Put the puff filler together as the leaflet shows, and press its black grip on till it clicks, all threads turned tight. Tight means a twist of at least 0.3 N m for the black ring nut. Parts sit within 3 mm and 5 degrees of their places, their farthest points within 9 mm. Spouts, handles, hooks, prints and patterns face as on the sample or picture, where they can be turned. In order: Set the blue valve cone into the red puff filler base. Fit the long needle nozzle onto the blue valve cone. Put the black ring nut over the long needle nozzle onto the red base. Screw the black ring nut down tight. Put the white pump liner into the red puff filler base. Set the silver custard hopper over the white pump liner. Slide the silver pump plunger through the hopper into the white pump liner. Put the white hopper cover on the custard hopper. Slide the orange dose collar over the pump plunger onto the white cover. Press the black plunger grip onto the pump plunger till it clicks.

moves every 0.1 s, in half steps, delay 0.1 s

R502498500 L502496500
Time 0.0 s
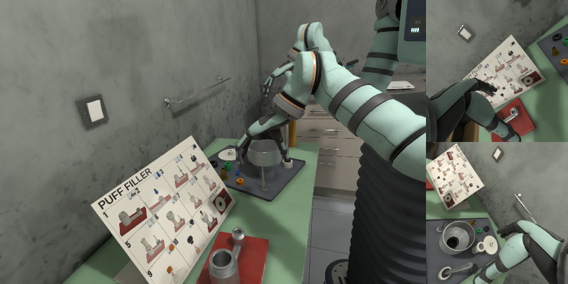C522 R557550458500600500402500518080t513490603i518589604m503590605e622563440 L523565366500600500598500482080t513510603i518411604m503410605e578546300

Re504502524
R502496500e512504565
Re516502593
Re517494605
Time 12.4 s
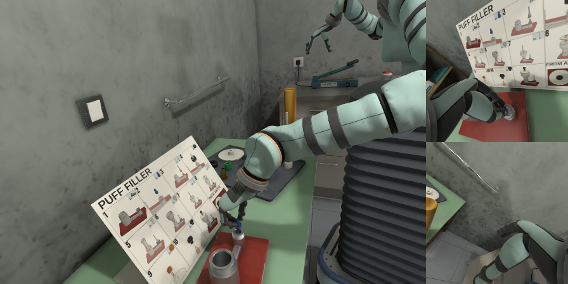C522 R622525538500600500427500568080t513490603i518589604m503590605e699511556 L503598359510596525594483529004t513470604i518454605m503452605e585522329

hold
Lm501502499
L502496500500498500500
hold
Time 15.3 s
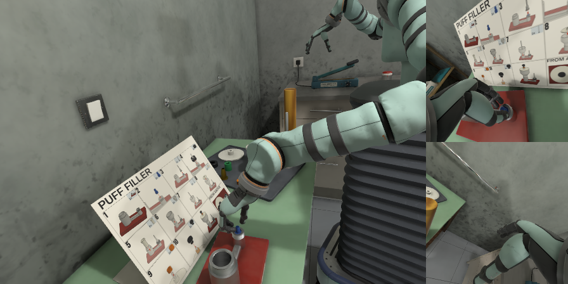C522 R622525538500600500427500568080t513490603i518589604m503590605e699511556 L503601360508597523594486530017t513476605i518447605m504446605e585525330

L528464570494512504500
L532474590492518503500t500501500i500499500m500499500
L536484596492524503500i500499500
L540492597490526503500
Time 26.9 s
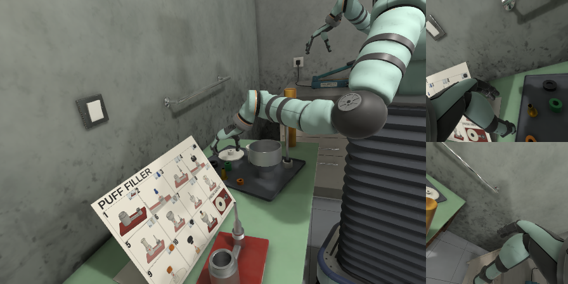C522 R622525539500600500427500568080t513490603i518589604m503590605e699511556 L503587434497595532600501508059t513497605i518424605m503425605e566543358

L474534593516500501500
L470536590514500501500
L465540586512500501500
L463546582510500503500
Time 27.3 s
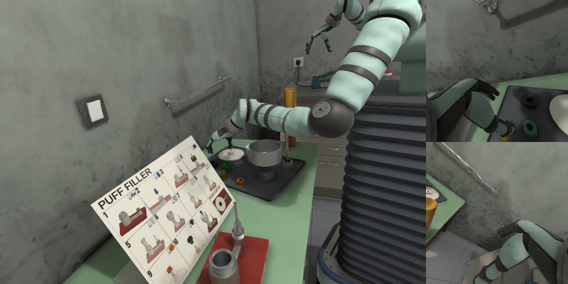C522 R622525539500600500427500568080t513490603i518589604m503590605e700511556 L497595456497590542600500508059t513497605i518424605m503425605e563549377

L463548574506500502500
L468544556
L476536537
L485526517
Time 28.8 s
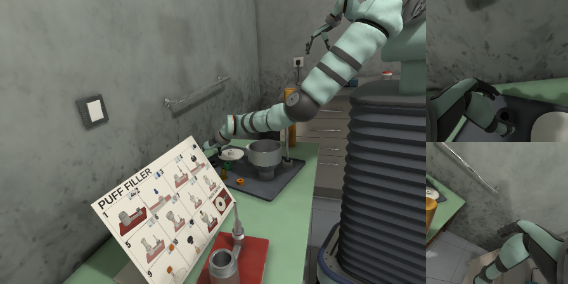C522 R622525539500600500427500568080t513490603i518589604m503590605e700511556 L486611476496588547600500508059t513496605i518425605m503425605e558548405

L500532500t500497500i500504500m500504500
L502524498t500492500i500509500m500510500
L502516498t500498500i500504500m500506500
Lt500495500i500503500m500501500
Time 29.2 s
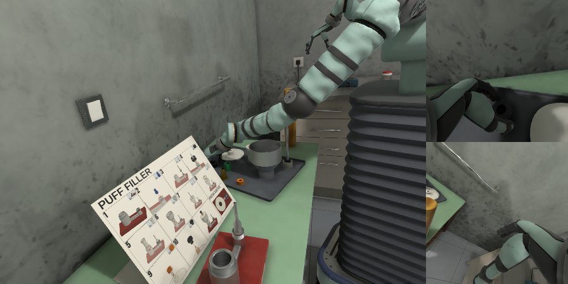C522 R622525539500600500427500568080t513490603i518589604m503590605e700511556 L486618476496588547600500508049t513492605i518430605m503430605e558547410

Lt500500499i500502500m500502500
Lt500497500i500505500m500505500
Lt500496500i500505500m500505500
Lt500495500i500504500m500504500
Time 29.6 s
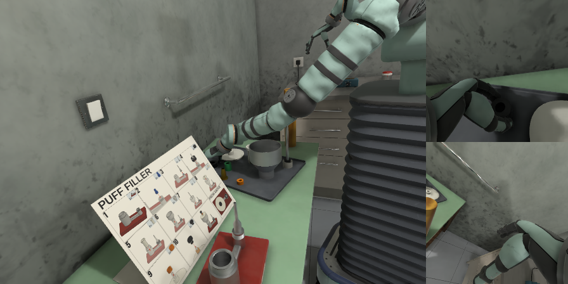C522 R622525539500600500427500568080t513490603i518589604m503590605e700511556 L486620476496588547600500508042t513489604i518434605m503435605e558547411

Lt500498500i500501500m500501500
Lt500493499i500504499m500502499
Lt500487498i500508499m500504499
L502494498t501486498
L502476498t501486498i499509499m501506499
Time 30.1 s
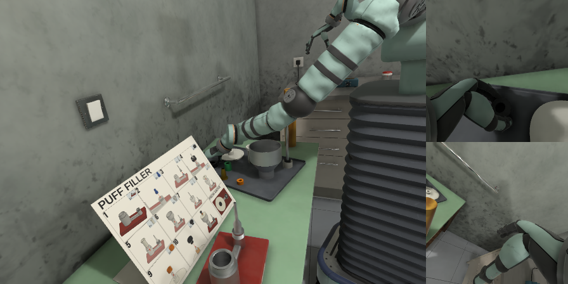C522 R622525539500600500427500568080t513490603i518589604m503590605e700511556 L486620476496588547600500508037t513487605i518437605m503436605e558547411

L502454496t501490499i499507499m501505499e492502461
L507436486502494500500t501491499
L514426471500488500500t501490499m500505499
L523424451500484500500t501488498i500508498
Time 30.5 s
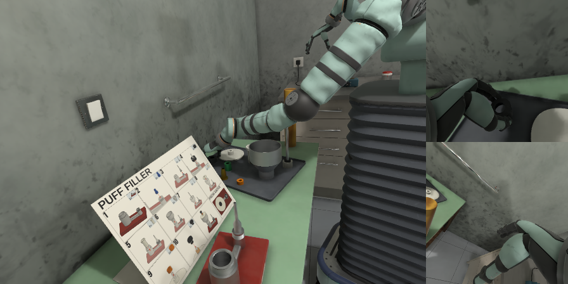C522 R622525539500600500427500568080t513490603i518589604m503590605e700511556 L487611475495588547599500510037t513487605i518438606m504437605e558548403

L530430434500480500500t501486498i500509498m500506499
L535440420502478500500t501485497e535520426
L535452414500476500500e540518430
L536462408500472500500e548518441
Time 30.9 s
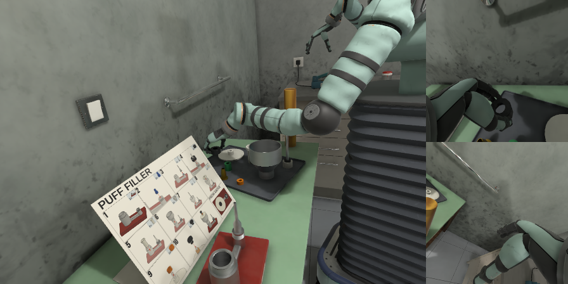C522 R622525539500600500427500568080t513490603i518589604m503590605e700511556 L493597461488588546597500524036t513487605i518438605m503437605e565553387

L534470406500470500500e553518447
L530476404500470500500e553514451
L528480402500468500500e555512455
L524482399500466500500e555510461
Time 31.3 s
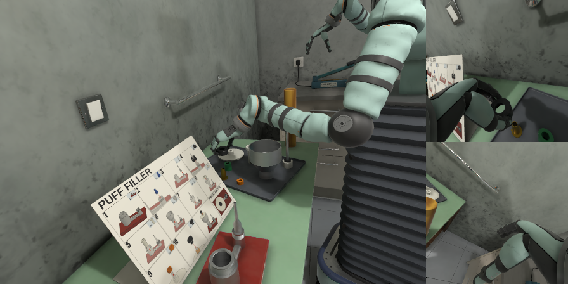C522 R622525539500600500427500568080t513490603i518589604m503590605e700511556 L500590441479588542590500544036t513486604i518438605m503437606e576556374

L521484397500466500500e552508465
L517484397500468500500e548504469
L515484397498468498500e544500471
L511484396498468498500e540498474
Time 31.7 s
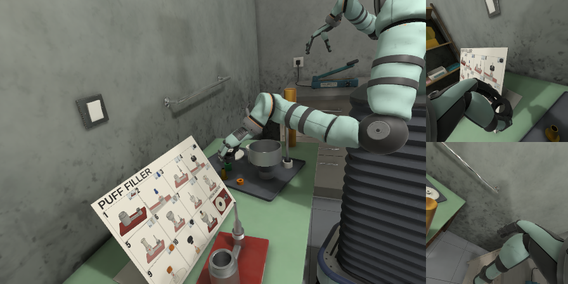C522 R622525539500600500427500568080t513490603i518589604m503590605e699511556 L504586419469588536577500564036t513486604i518438605m503437606e588558365

L509484396500468500500e536498474
L505484396500470500500e532494474
L502482398498472500500e526492474
L500482398498476500500
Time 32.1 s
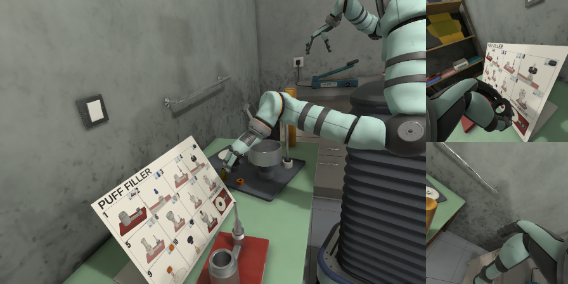C522 R622525539500600500427500568080t513490603i518589604m503590605e699511556 L506583396463588529560499580036t513486604i518438605m503437606e596557359

L498482398500478500500
L496482400500482500500
L496484404498486502500t501487498i499508498e513476461
L495490418498492502500t501489499i499507499e511474461
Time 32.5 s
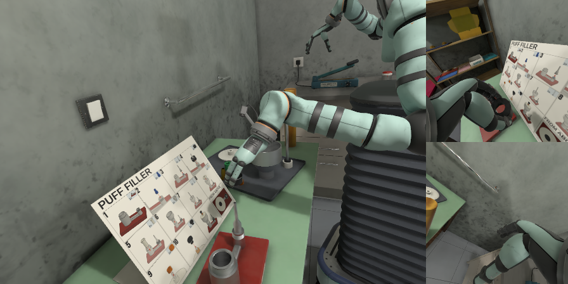C522 R622525539500600500427500568080t513490603i518589604m503590605e699511556 L505579374459588522546499589036t513486604i518438605m503437606e600553352

L496496436500496500500t501490499i499506499m500505499e508476468
L499502460e505484480
L499508478
hold
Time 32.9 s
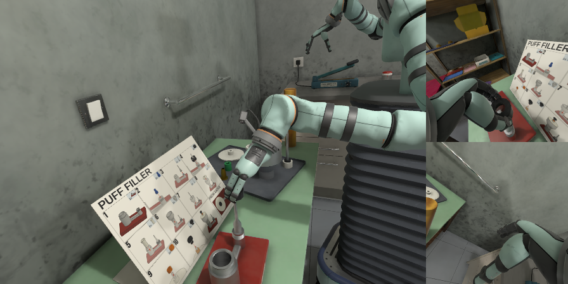C522 R622525538500600500427500568080t513490603i518589604m503590605e699511556 L504579360458588520543500590037t513487605i517438605m503437606e602548345

hold
L502498500
hold
hold
hold
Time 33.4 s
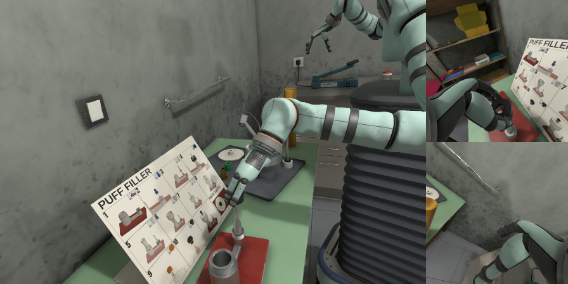C522 R622525538500600500427500568080t513490603i518589604m503590605e699511556 L504580359458588520543500590037t513487605i517438605m503437606e602548345

L500498500498500498500
L498502498496500496500
L498510498496500494500
L498520500498500494500
L500530500498500496500
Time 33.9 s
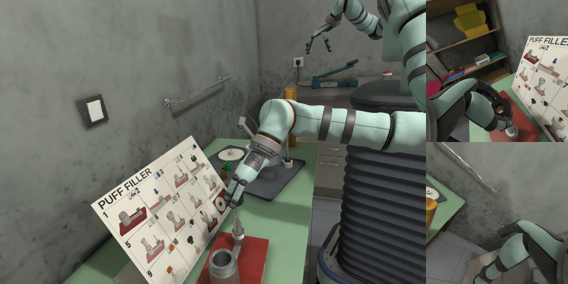C522 R622525538500600500427500568080t513490603i518589604m503590605e699511556 L503581359460590518543500590037t513487605i517438605m503437606e601549345

L502536500
L502540498e502502502
L502542498
L502540498
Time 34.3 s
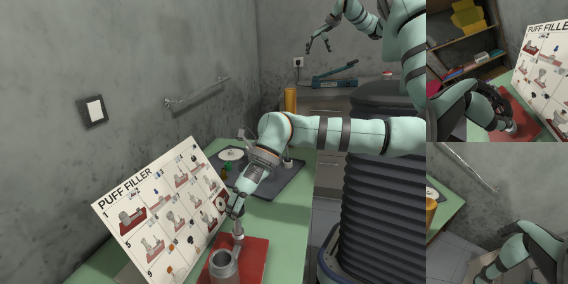C522 R622525538500600500427500568080t513490603i518589604m503590605e699511556 L503590359462591518543500590037t513487605i517438605m503437606e601549347

L502540500
L502536500
L502532500e496502504
L502526500
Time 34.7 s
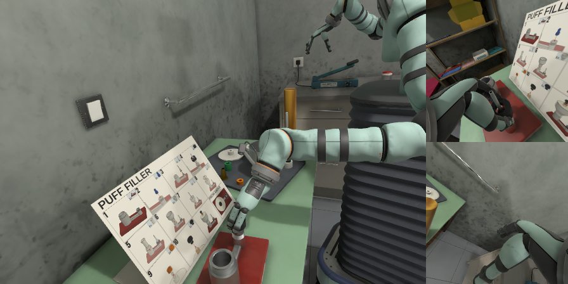C522 R622525538500600500427500568080t513490603i518589604m503590605e699511556 L503599358462591518543500590037t513487605i517438605m503437606e601551349

L502520498
L502512498t499489498i500505499
L500506500
hold
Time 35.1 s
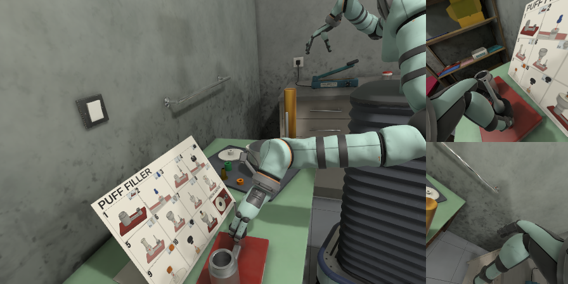C522 R622525538500600500427500568080t513490603i518589604m503590605e699511556 L503605359462591518543500590037t513487605i517438605m503438605e600551349

Lt500487498i500505499
Lt500486498i500507499m501504499
Lt500487498i500506499
Lt500490499i500504500m500503499
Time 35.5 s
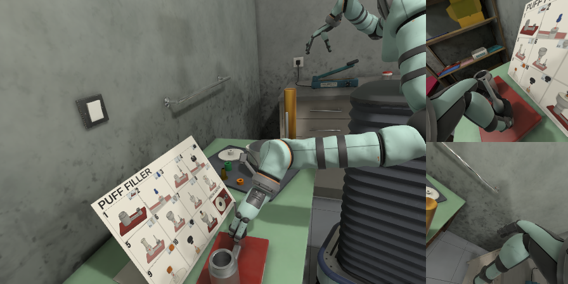C522 R622525539500600500427500568080t513490603i518589604m503590605e699511556 L503605359462591518543500590036t513487604i518439605m503438605e600552350

Lt500497500i500501500m500501500
Lt500501500i500499500m499500500
Lt500501500i500499500m500499500
Lt500502500i500498500m500498500
Lt500502500i500497500m500497500
Lt500505500i500493500m500492500
Lt500505500i500492500m500492500
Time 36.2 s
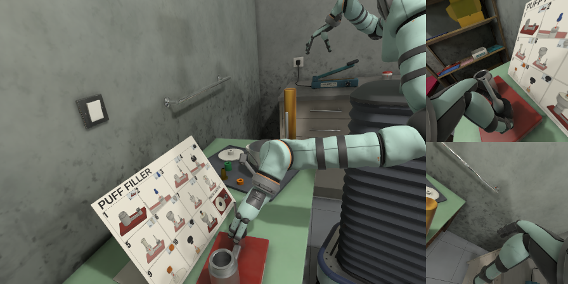C522 R622525538500600500427500568080t513490603i518589604m503590605e699511556 L503605358462591518543500590043t513491605i518436605m503435605e600552349

Lt500503500
Lt500501500
L502498496t500499500
L503498482504500506500
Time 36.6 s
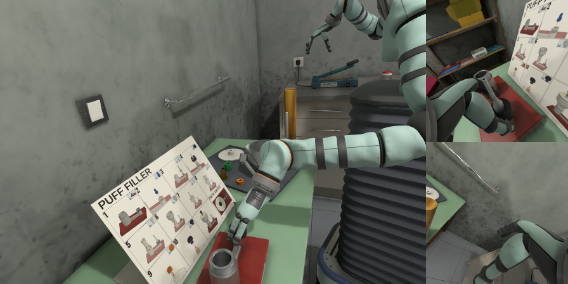C522 R622525538500600500427500568080t513490603i518589604m503590605e699511556 L503605358462591518543500590053t513494605i518429605m503428605e600551349

L508500466505500510500
L526498468
L541496479t499494500
L537498512t499492500e532500498
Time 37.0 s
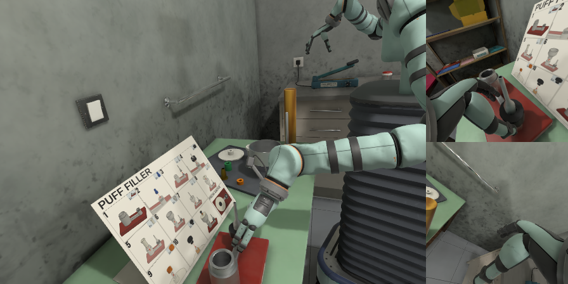C522 R622525539500600500427500568080t513490603i518589604m503590605e699511556 L507605353458589520543500590056t513497604i518428605m503428605e604550347

L519498543t500497500e513512515
L485498549e482520527
L455498539t500501500e458516527
L449498513i500501500
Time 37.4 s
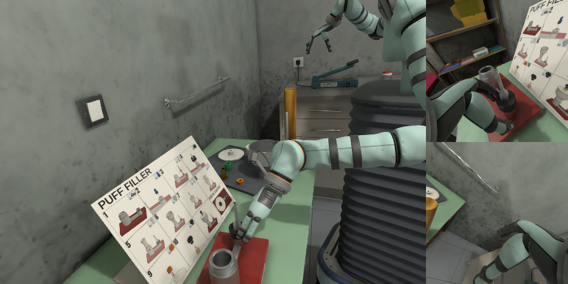C522 R623525538500600500427500568080t513490603i518589604m503590605e699511556 L507606361458588520542500591053t513492604i518424605m503428605e606552349

L461498489i500505500
L490496465
L521496451i500501500
L543496459
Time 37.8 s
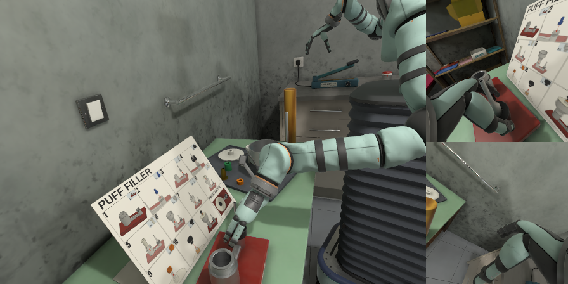C522 R622525539500600500427501568080t513490603i518589604m503590605e699511556 L502606357458589520543500590055t514495604i518428605m503428605e600552350

L550496475500500502500e546486477
L537498512t499493500e532500496
L517498543t499497500
L483496549t500499500
